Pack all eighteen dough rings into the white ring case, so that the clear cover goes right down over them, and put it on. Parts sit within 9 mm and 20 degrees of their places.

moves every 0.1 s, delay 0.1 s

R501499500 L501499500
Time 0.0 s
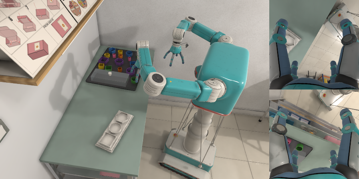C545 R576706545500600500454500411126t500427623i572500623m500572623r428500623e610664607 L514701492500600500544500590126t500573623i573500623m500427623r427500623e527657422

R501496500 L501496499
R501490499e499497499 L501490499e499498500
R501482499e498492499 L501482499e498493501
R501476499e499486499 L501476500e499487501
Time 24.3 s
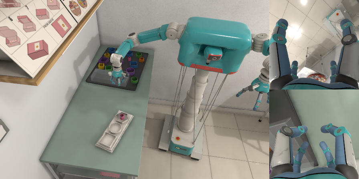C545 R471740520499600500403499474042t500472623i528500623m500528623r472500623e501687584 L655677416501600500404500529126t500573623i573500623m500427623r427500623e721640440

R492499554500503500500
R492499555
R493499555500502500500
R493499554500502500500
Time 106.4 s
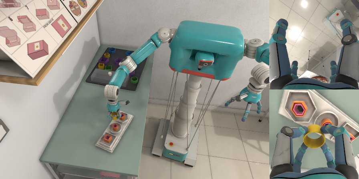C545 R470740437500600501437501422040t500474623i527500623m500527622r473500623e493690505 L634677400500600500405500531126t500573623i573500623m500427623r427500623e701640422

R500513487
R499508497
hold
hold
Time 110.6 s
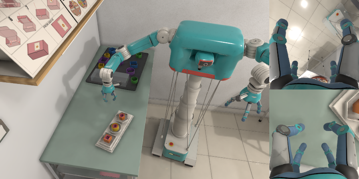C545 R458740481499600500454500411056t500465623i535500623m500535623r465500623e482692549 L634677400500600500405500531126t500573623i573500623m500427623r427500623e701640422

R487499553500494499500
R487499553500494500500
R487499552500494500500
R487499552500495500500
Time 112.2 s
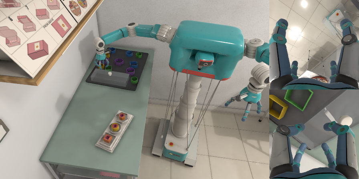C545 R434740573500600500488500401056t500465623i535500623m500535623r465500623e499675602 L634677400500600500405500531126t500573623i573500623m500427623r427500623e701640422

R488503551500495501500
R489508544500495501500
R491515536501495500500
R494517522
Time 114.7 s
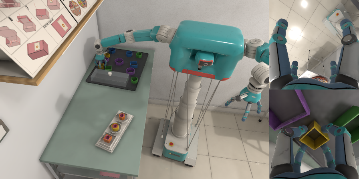C545 R426760599500600500500500400043t500472624i529500624m500529624r471500623e495685593 L634677400500600500405500531126t500573623i573500623m500427623r427500623e701640422

R501498501t500509497i489500496m500488496r511500496
R500490500t500513495i483500493m500482493r517500493
R500480500
R500467501
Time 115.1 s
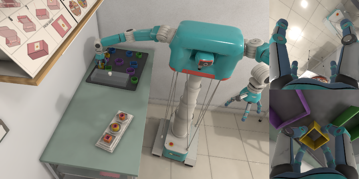C545 R427757599500600500499500400041t500473623i527500623m500528623r472500623e496684594 L634677400501600500405500531126t500573623i573500623m500427623r427500623e701640422

R501458498
R505459484499502500500
R509467469499503500500
R512479457500503500500
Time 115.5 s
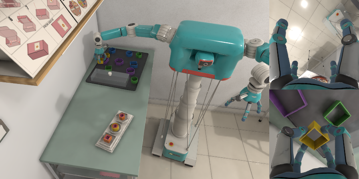C545 R428741595500600500497500400041t500473623i527500623m500528623r472500623e499676601 L634677400500600500405500531126t500573623i573500623m500427623r427500623e701640422

R514491450500504500500e501495503
R515497448500505500500
R515499448500504499500
R515499447499504499500
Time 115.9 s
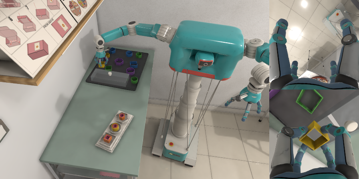C545 R434738573499600501491501400041t500473623i527500623m500528623r472500623e500673603 L634677400501600500405500531126t500573623i573500623m500427623r427500623e701640422

R515498447499504500500
R515499448499504500500
R514499449500504499500
R514498448500504499500
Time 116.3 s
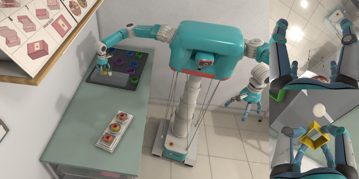C545 R441738549500600500485500401041t500473623i527500623m500528623r472500623e496675598 L634677400500600500405500531126t500573623i573500623m500427623r427500623e701640422

R515499447499504500500
R515499447499504500500
R515498448500504500500
R515498448500504500500
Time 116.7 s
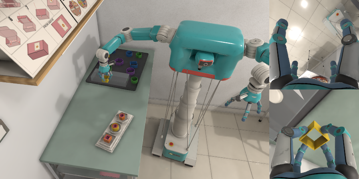C545 R447738526500600500479500402041t500473623i527500623m500528623r472500623e489678587 L634677400500600500405500531126t500573623i573500623m500427623r427500623e701640422

R515499448499504500500
R515499448500504500500
R516499448500504499500
R515498448499504499500
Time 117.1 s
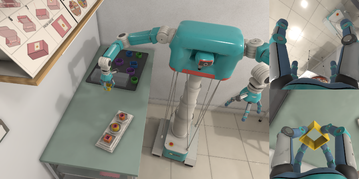C545 R454738503499600501473501404041t500473623i527500623m500528623r472500623e483682572 L634677400500600500405500531126t500573623i573500623m500427623r427500623e701640422

R515498447499504500500
R515498448500504500500
R516499448500504500500
R516499448499504500500
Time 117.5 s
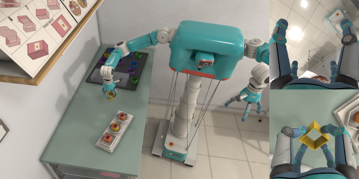C545 R460738479500600501467501406041t500473623i527500623m500528623r472500623e481688551 L634677400500600500405500531126t500573623i573500623m500427623r427500623e701640422

R515498448499504500500
R515498448500504500500
R515500449500504501500
R514505454499504501500
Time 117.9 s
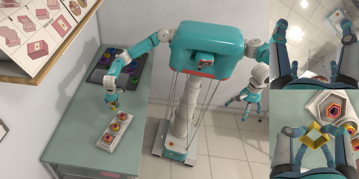C545 R467738456500600501461501408041t500473623i527500623m500528623r472500623e484691529 L634677400500600500405500531126t500573623i573500623m500427623r427500623e701640422

R512510461499503500500
R508513475500502500500
R504513487
R502507496
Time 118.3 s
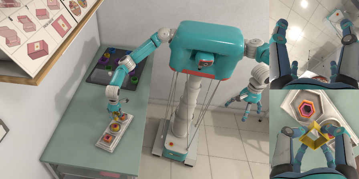C545 R471743441500600501457501410041t500473623i527500623m500528623r472500623e490692511 L634677400500600500405500531126t500573623i573500623m500427623r427500623e701640422

hold
hold
R500499501 B504500500
B515500500
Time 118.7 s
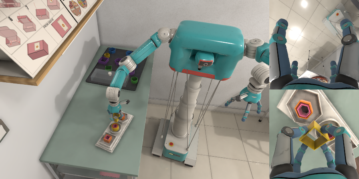C545 R471745441500600500457500410041t500473623i527500623m500528623r472500623e491692510 L634677400500600500405500531126t500573623i573500623m500427623r427500623e701640422

B530500500
B542500500
B549500500
B551500500
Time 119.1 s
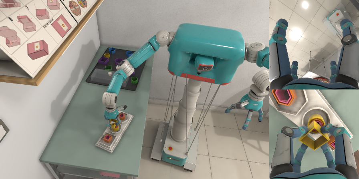C545 R466745426500600500457500410041t500473623i527500623m500528623r472500623e487692499 L630677385500600500405500531126t500573623i573500623m500427623r427500623e697640411

B548500500
B538500499
B524500500
hold
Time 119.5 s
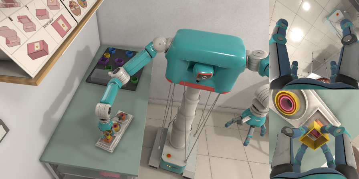C545 R460745409500600501457501410041t500473623i527500623m500528623r472500623e481692480 L623677367501600501405500531126t500573623i573500623m500427623r427500623e691640392

hold
hold
hold
hold
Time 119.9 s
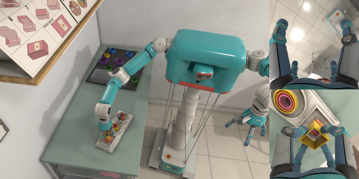C545 R460745409500600500457500410041t500473623i527500623m500528623r472500623e480692478 L624676367500600500405500531126t500573623i573500623m500427623r427500623e690640389

hold
hold
hold
hold
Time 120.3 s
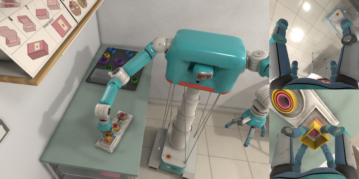C545 R460745408500600500457500410041t500473623i527500623m500528623r472500623e480692478 L623677367500600500405500531126t500573623i573500623m500427623r427500623e690640389

hold
R501500500
R501501499
R501503498
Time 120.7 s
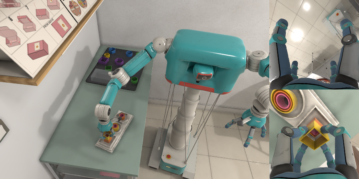C545 R460745408500600500457500410041t500473623i527500623m500528623r472500623e480692478 L623677367500600500405500531126t500573623i573500623m500427623r427500623e690640390

R501505499
R501508500
R500511501
R500513501
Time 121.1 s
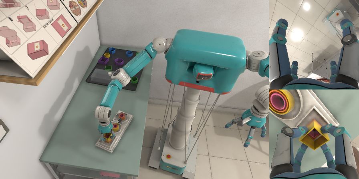C545 R461749407500600500457500410041t500473623i527500623m500528623r472500623e481693476 L623677367500600500405500531126t500573623i573500623m500427623r427500623e690640390

R500514500t500512495i484501494r516501494
R501514500i484501494r516501494
R501511501i484501494r516501494
R500505501i484501493r516501494
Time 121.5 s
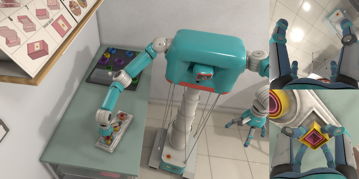C545 R461755407500600500457500410041t500473623i527500623m500528623r472500623e483695475 L623677367500600500405500531126t500573623i573500623m500427623r427500623e690640390

R500501501i484501493r516501494
Ri484501494r516501494
Ri484501494r516501494
Rt500509497i488501496m500487496r512501496
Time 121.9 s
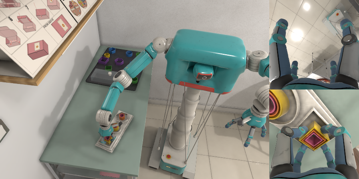C545 R461756407500600500457500410041t500473623i527500622m500528623r473500622e484695475 L624677367500600500405500531126t500573623i573500623m500427623r427500623e690640390

Rt500503499i496500499m500496499r504500499
R500500501t500499500i501500500m500501500r499500500
Rt500498500i502500500m500502500r498500500
R500498502t500497500i503500500m500503500r497500500
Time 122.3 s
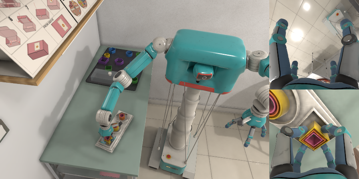C545 R461756407500600500457500410044t500472623i529500623m500529623r471500623e484695475 L624677367500600500405500531126t500573623i573500623m500427623r427500623e690640390

R500491502t500496500i504500500m500504500r496500500
R500482502t500490500i510500500m500510500r491500500
R501470506500501500500i508500500m500508500
R503463513500502500500i506500500
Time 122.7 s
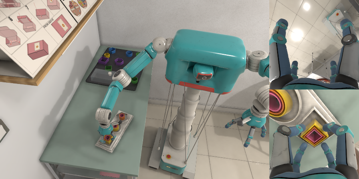C545 R461751408500600500457500410057t500465623i535500623m500536623r465500623e483695476 L624677367500600500405500531126t500573623i573500623m500427623r427500623e690640390

R507469529500503500500r497500500
R510480545500504500500
R512490553500504499500
R512496554500505499500
